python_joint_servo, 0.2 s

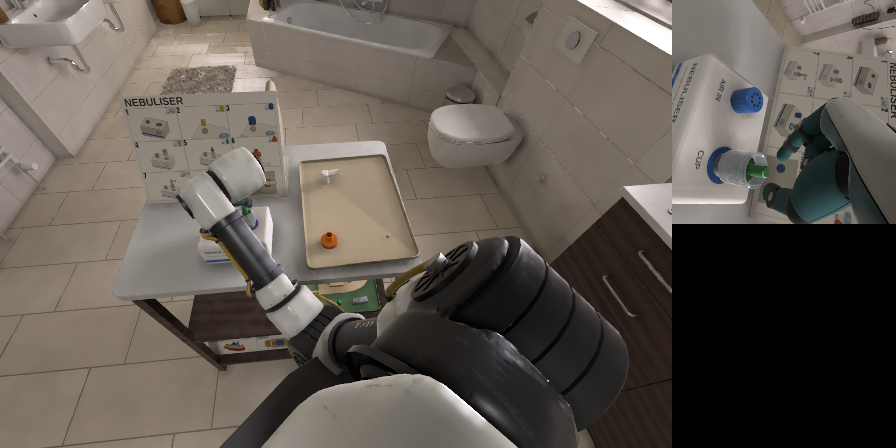R joints 21 -5 105 -11 -83 -39, 532 -254 170, 16 -46 -88, 90 43 -6, 15, tips 15 26 124, 15 66 125, 6 45 66, -10 43 59, -22 41 53. Torso joints 455. Base. Head -47 52. Camera 43 -58 701, 42 -45 -79, -73 -68 0
arm.servo_j([0.360, -0.083, 1.834, -0.184, -1.456, -0.682])
arm.gripper.move(0.015)
arm.move_thumb(0.015, 0.026, 0.124)
arm.move_index(0.015, 0.066, 0.125)
arm.move_middle(0.006, 0.045, 0.066)
arm.move_ring(-0.010, 0.043, 0.059)
arm.move_little(-0.022, 0.041, 0.053)
torso.move(0.455)
base.move(0.000, 0.000, 0.000)
head.move(-0.820, 0.906)

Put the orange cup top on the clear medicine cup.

arm.servo_j([0.384, -0.083, 1.853, -0.184, -1.498, -0.688])
arm.gripper.move(0.013)
arm.move_thumb(0.015, 0.027, 0.125)
arm.move_index(0.015, 0.067, 0.126)
arm.move_middle(0.006, 0.044, 0.073)
arm.move_ring(-0.010, 0.040, 0.063)
arm.move_little(-0.021, 0.039, 0.058)
